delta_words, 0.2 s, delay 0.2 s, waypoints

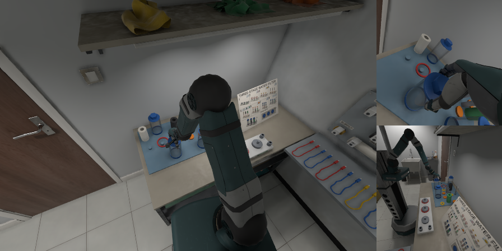R -85 739 514, 0 100 0, -44 0 90, 72, tips 15 4 125, 24 90 125, 6 91 125. Base. Head -10 49. Camera 893, 0 75 66, 100 0 0

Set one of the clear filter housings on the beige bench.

R right 28 up 78 away 17 tipaway 0 close 15t502535496i498481499m500483498 B500500501 E504499
